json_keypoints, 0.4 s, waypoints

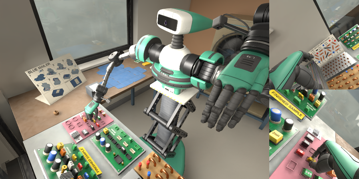R 477 -273 23, 0 0 -100, 100 -1 0, 0, tips 15 35 125, 16 56 126, 6 43 74, -10 40 66, -21 40 59. L 439 388 539, 0 0 -100, -100 0 0, 96, tips 15 12 123, 21 -106 124, 4 -106 125, -13 -107 122, -28 -104 102. Base. Camera 775 449 783, -56 -60 -57, -73 69 0
{"right": {"points": [476.7, -273.7, 142.9, 466.7, -273.3, 22.9, 486.7, -273.4, 22.9], "thumb": [15.3, 34.7, 124.8], "index": [16.1, 55.7, 125.9], "middle": [6.4, 43.4, 74.2], "ring": [-9.7, 40.0, 66.0], "little": [-21.0, 39.5, 59.5]}, "left": {"points": [438.5, 387.9, 659.0, 380.5, 387.7, 539.0, 496.5, 387.9, 539.1], "thumb": [15.1, 12.0, 123.1], "index": [21.1, -105.7, 124.2], "middle": [4.0, -106.2, 125.3], "ring": [-12.5, -106.9, 121.5], "little": [-28.1, -104.4, 102.2]}, "base": [0.0, 0.0, 0.000]}

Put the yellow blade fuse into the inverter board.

{"right": {"points": [474.7, -264.9, 169.6, 464.6, -264.5, 49.6, 484.6, -264.6, 49.6], "thumb": [15.3, 40.7, 122.8], "index": [17.1, 49.7, 123.9], "middle": [6.4, 43.4, 68.9], "ring": [-9.7, 40.3, 62.1], "little": [-21.1, 39.6, 56.0]}, "left": {"points": [438.8, 387.8, 659.6, 380.7, 387.8, 539.6, 496.7, 387.9, 539.5]}, "base": [0.3, 0.1, 0.000]}
